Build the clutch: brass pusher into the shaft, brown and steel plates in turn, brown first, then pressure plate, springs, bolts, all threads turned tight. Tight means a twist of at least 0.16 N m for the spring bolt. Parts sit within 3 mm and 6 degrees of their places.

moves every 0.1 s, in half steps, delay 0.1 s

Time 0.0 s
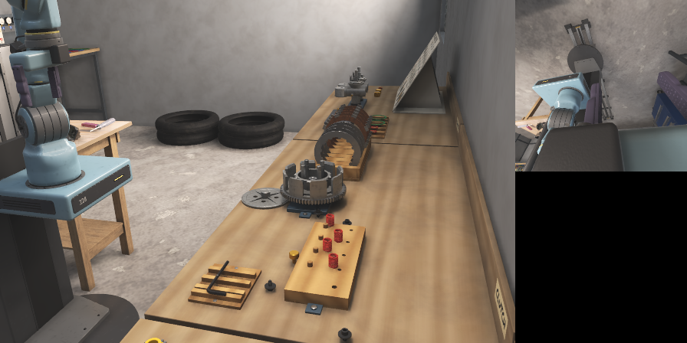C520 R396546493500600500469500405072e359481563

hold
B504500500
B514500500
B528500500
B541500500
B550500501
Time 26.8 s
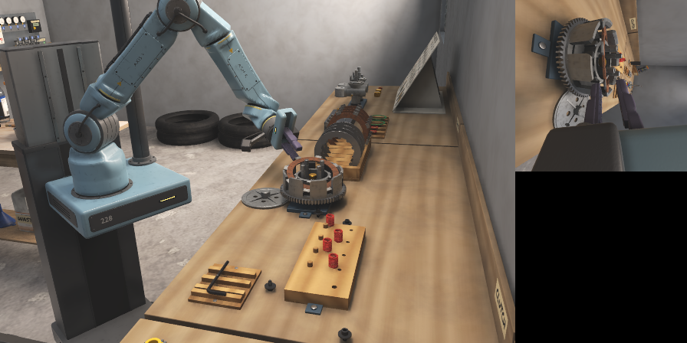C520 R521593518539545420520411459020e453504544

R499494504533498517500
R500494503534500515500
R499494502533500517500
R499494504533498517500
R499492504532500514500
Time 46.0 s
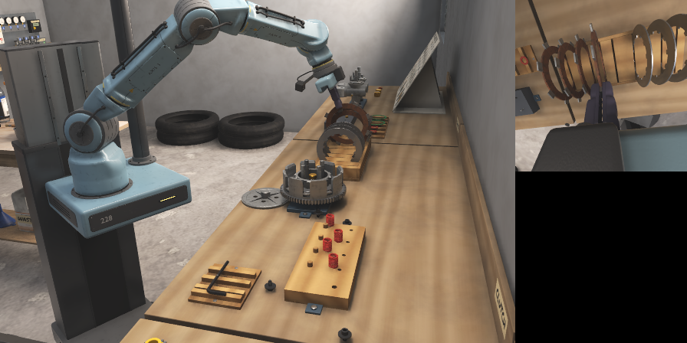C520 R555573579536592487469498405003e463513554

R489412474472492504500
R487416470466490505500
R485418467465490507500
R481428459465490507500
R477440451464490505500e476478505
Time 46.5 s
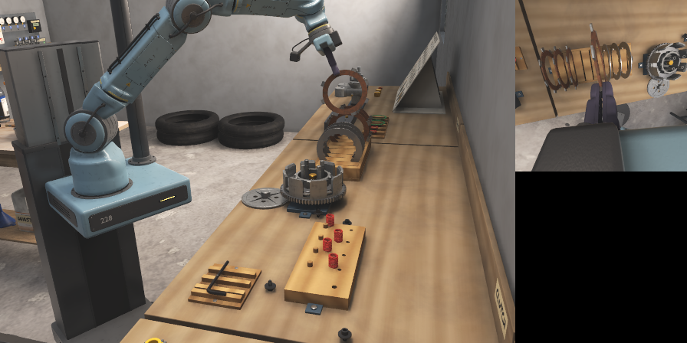C520 R551551571533587463478469407003e458507561

R471450439464490505500
R467462431465492507500
R461474424466490505500
R459486420466490505500
R457494416466490505500
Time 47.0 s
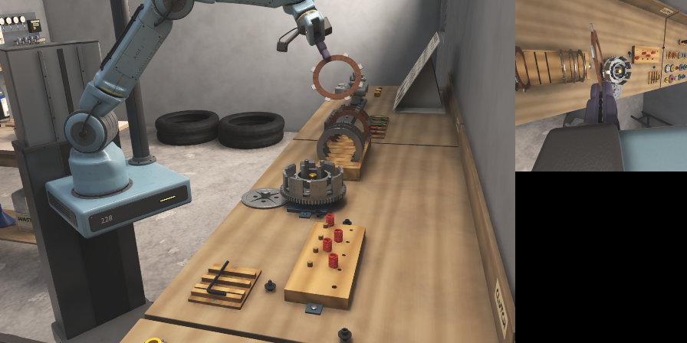C520 R541541551534572440489439421002e447498558

R459502420465490507500
R459508420465492507500
R461518421466490505500
R463534425465490504500
R464548434466492505500
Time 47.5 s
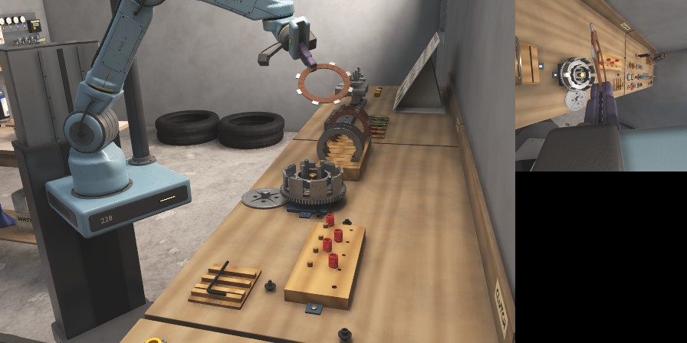C520 R530546529537551422499417445002e437491555

R472568447468492506500
R478582456471492506500
R484594468475492504500e543528492
R486594475478494503500
R488592476478494503500
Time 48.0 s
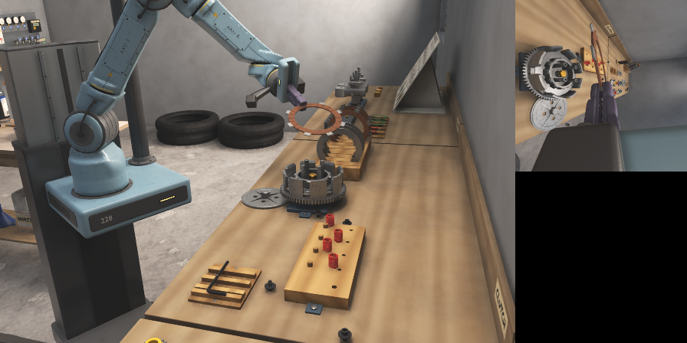C520 R524568517541531414506405469002e445497554

R490584480479494505500
R492562484485496504500
R494538491490498500500
R497516498
R500506497499500502500
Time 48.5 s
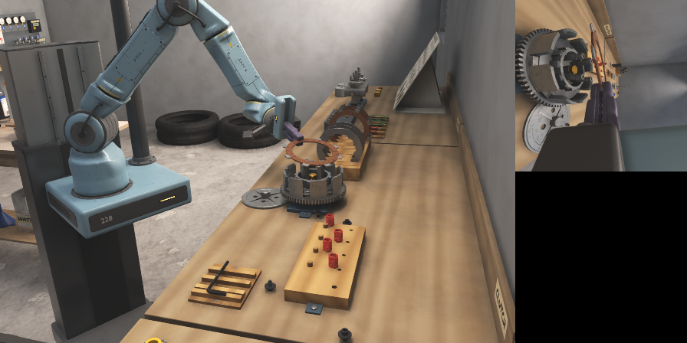C520 R522583514544521412509402481002e455505555

R501500498
R500498500500500500500
hold
hold
R500510500
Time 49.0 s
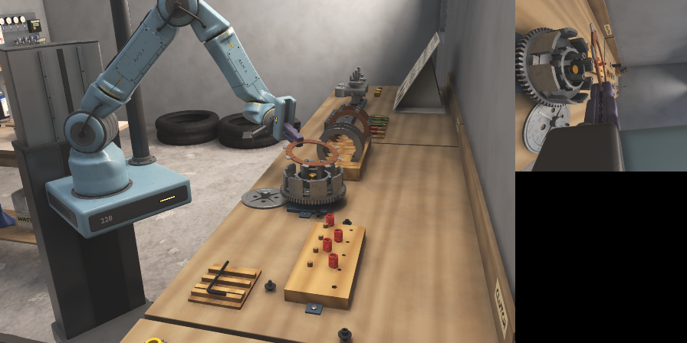C520 R522582514544521412510402481002e455505555

R502520501
R503532500500502500500
R503536500
R502534501
R502524501
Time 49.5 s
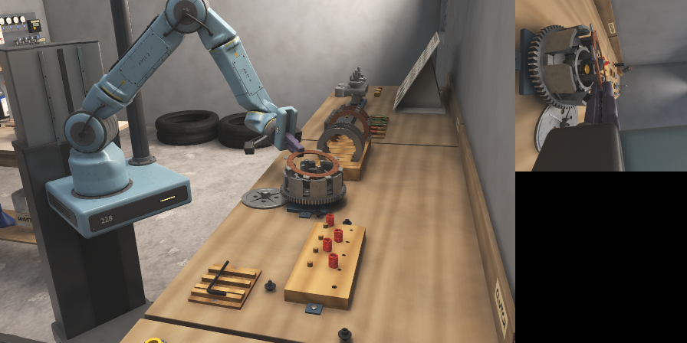C520 R523590514543521412509402481003e460510555

R500518500
R500514500
R498510499
R500504500
hold
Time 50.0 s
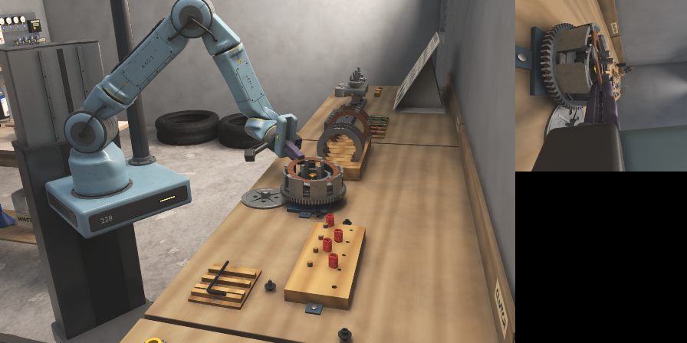C520 R523593514543521412509402481003e462512555

hold
R500500500499500502510
R500500500499500502508
hold
hold
R496500505
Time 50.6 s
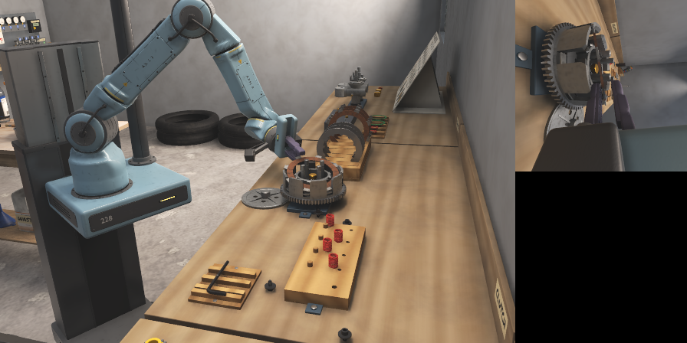C520 R523593514543520412510402482014e462512555

R491500516
R489498522508500503506
R493496517517502507500
R495496506526502512500
R499496504531500515500
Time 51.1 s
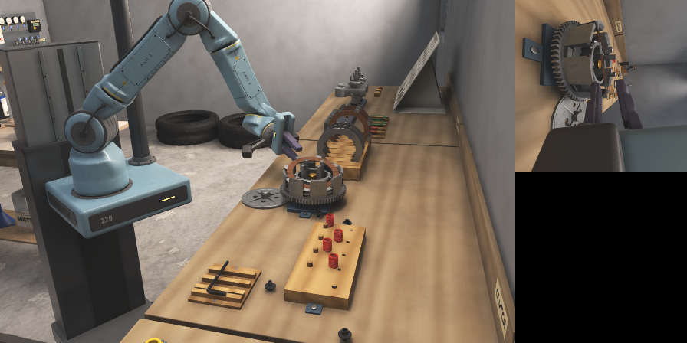C520 R521593518541530414513405473020e458508554

R499494502533498517500
R499494502533498517500
R499496502533500517500
R500494503534500515500
R500494503534500515500
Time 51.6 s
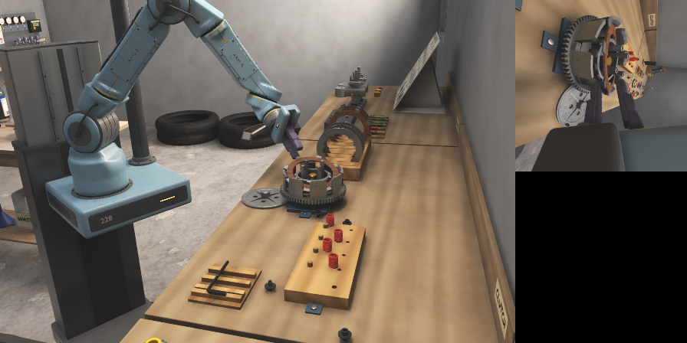C520 R521592519535560428527420446020e449501544

R498492503533498517500
R498494503531498515500
R499494502530500513500
R500494503526500512500
R499496502518500509500
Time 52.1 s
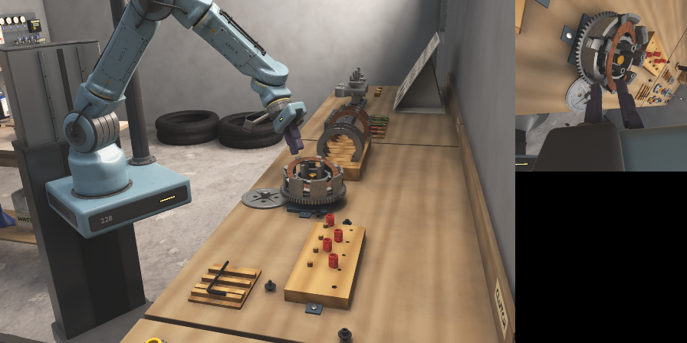C520 R520590519525583450537444426020e443499535

R499498502509500504500
hold
hold
R498510499
R500520497
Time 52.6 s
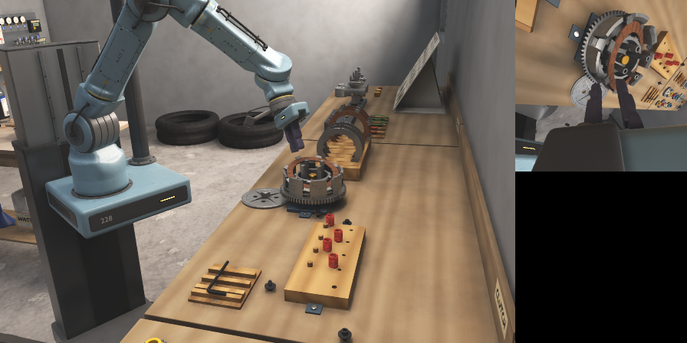C520 R520590520523587455539450423020e443499533

R498534496
R498542496
R500534497
R500522500
R499504502
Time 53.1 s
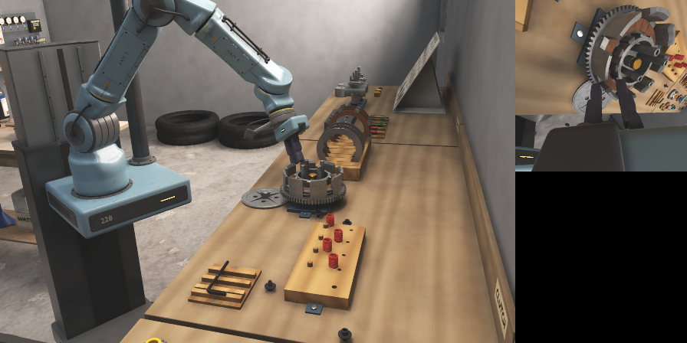C520 R520599519523586455539450423020e447503533

R499486502
R499468502
R499458502
R500464500
R500476500
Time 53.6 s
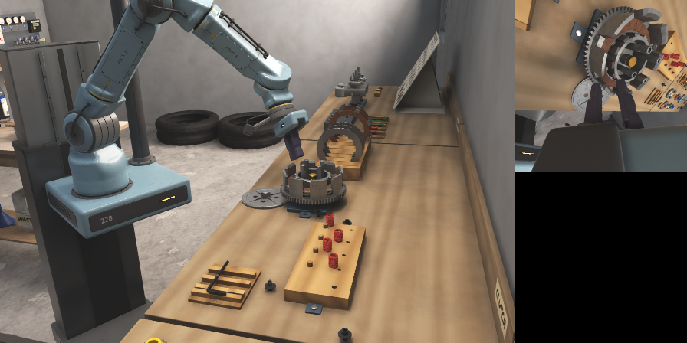C520 R520592519523586455539450423020e443499534

R502490501
hold
R500500500
hold
hold
R502496504504504498500
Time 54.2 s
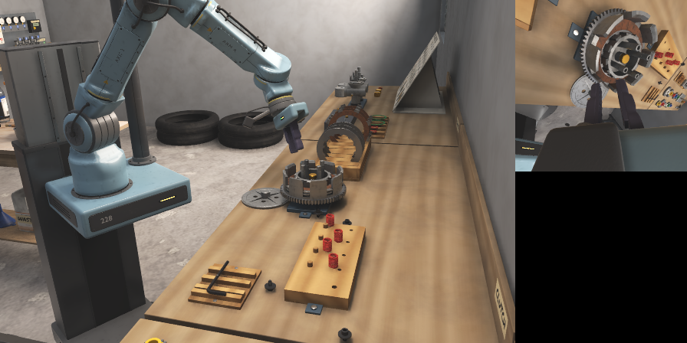C520 R520590520523586455539450423020e443499534

R506488509508508496500
R513478517513516492500
R519472524517522490500
R522468531520524487500e498500493
R523468532522526487494
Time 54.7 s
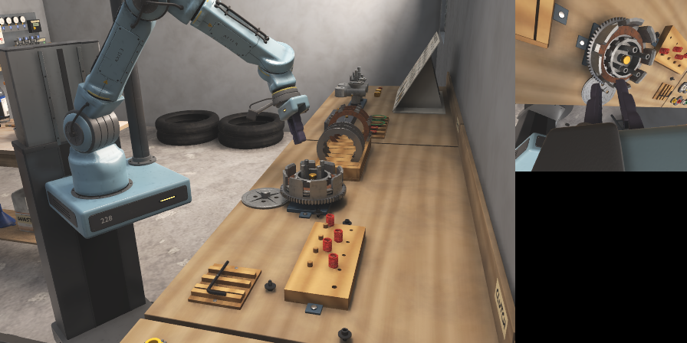C520 R523584525523590463522458412020e442498533

R526472532523526485500
R528476536522526487500
R529480539522526487500
R529484541522526487500
R531486543523526485500
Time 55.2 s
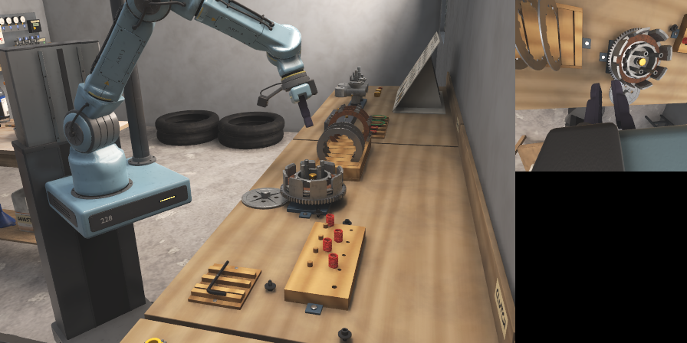C520 R531578535528593477494477403014e443499534

R532490544522526487500
R536498546521526488500
R539506549520524487500
R530508537514516491500
R519508524509510494500
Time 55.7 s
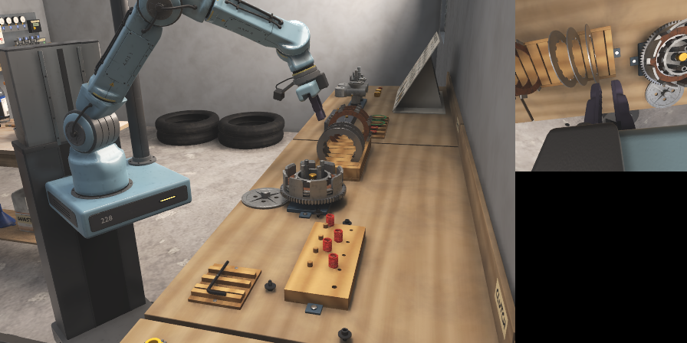C520 R540577547535593487471497404014e448502536

R508506513
R502500504
hold
hold
R503510500
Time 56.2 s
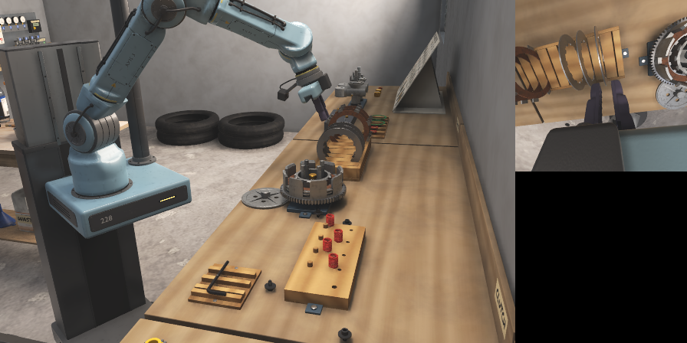C520 R541578549536593488469499405014e449503537

R507522498
R514534495
R515538493
R510530493
R506520495
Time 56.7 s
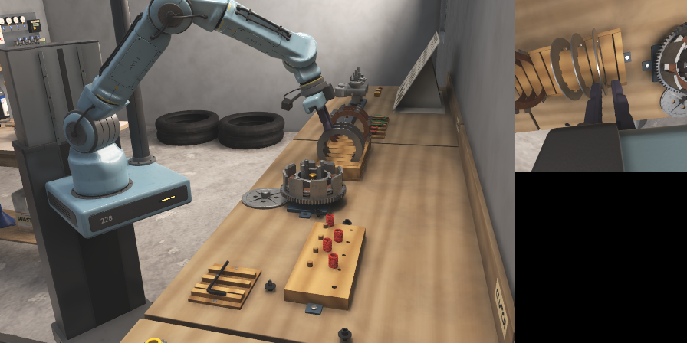C520 R544586547536593488469499405014e454507536

R503510500
hold
R500500500
R500498497500502500486
hold
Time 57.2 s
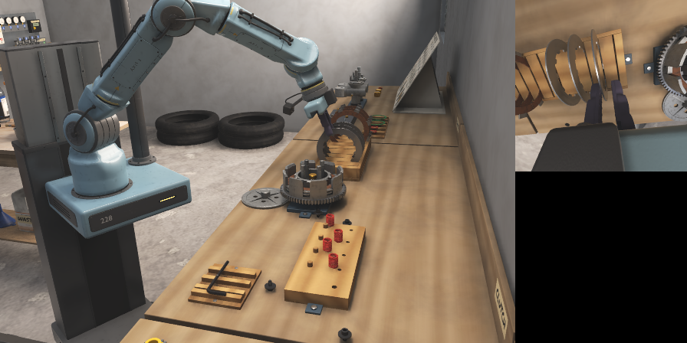C520 R545587547536593488468499405014e454508536

R500500500
hold
hold
hold
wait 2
R500486500
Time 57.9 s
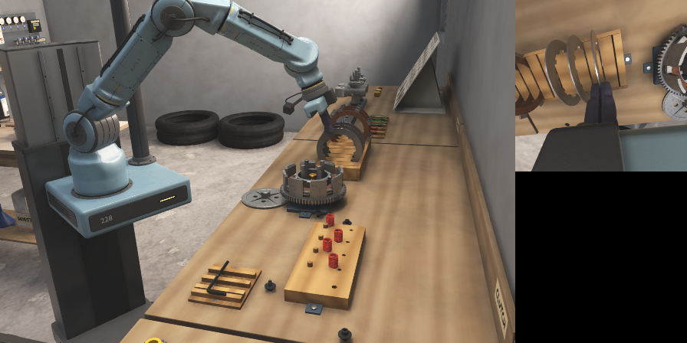C520 R545587547536593487468499405001e454508536

R500470500
R498442499498498499500
R496428495493498500500e476480502
R488446486483496503500e482480511
R481474476472492504500e483480523
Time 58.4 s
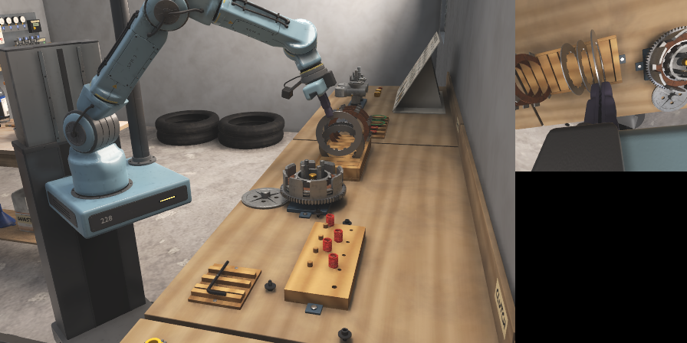C520 R543574545535592482470493405001e450503537

R477488473466490505500
R476490472465490507500
R476490472464490505500
R477490471464490505500
R480492470465490507500
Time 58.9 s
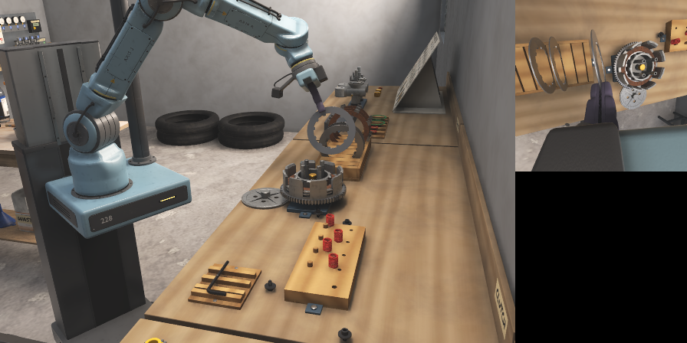C520 R537571538534584457480461410001e446499545

R481492469465490507500
R481494469465490507500
R483496470466490505500
R483498470465490504500
R483500470465490504500
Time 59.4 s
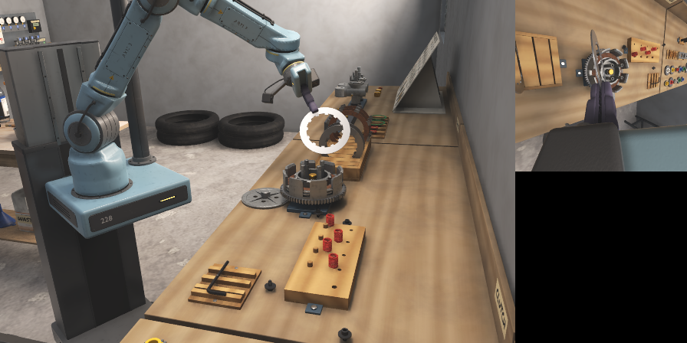C520 R532569529535567435491433426001e444497550

R484504468465490507500
R484510468465492507500
R483516470466492505500
R483522473466490505500
R483530473465490507500
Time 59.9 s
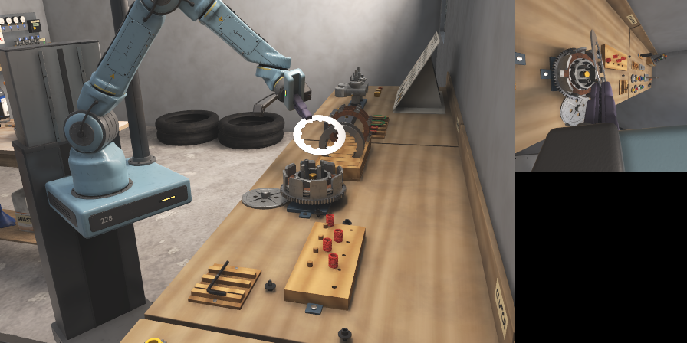C520 R527573520538545419502413452001e446498555

R482536474466490505500
R483538475466490505500
R484534478469492505500
R489526484478494503500
R492516491486496502500
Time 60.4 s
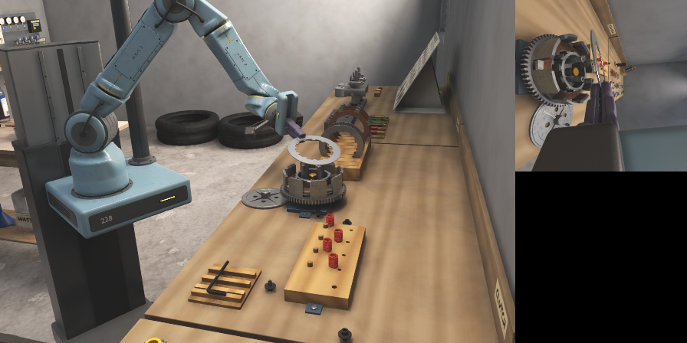C520 R523582514543523413509403478001e454504558

R495506496
R498502499
hold
hold
R503510500
R503520500
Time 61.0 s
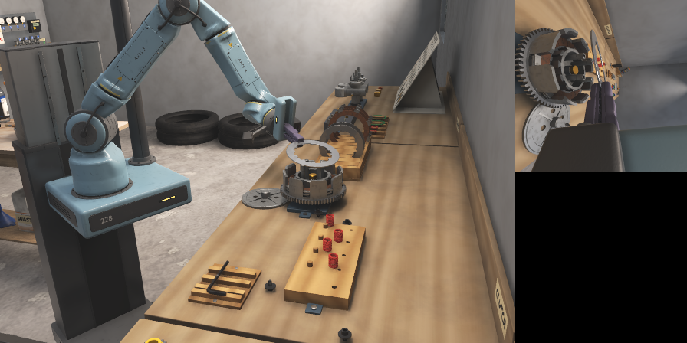C520 R523583514544521413509402481001e456505559

R501532498497502500500
R501538498
R503534500
R500524500
R500518500
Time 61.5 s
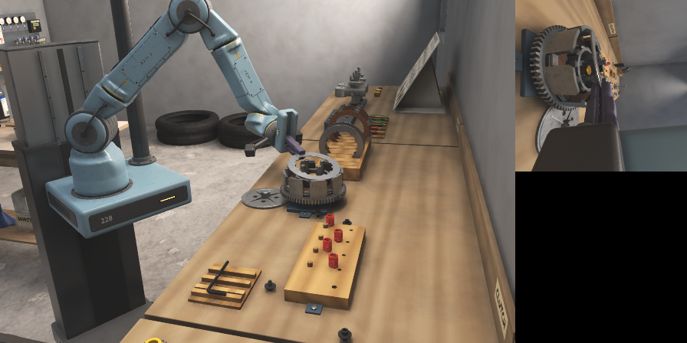C520 R523591514543520412509402482001e461511560

R501518498502500501500
hold
R501504496
hold
hold
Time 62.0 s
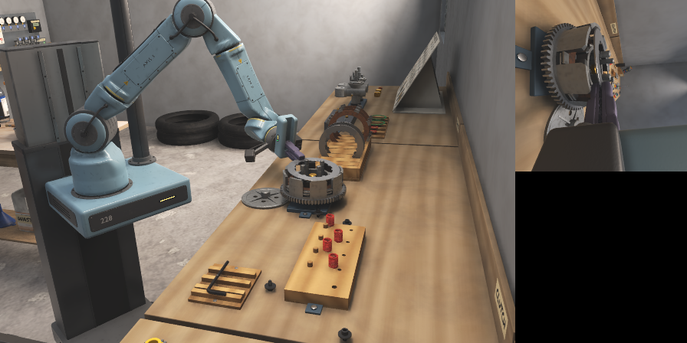C520 R523593514543520412509402482002e463512560

hold
R500502497
hold
hold
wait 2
R500498500500500500510
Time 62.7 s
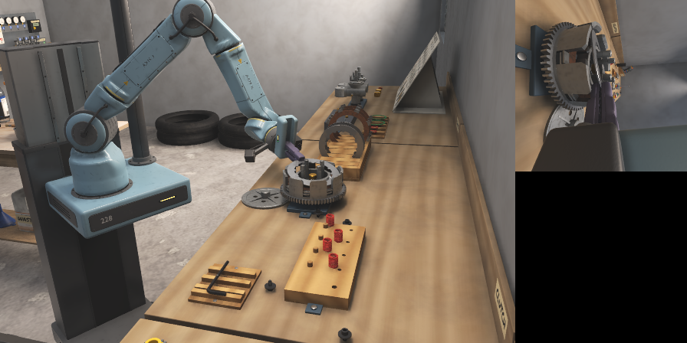C520 R523594514543521412510402481001e462512559

R500498500500500500508
hold
hold
R498500503500500500506
R493500512
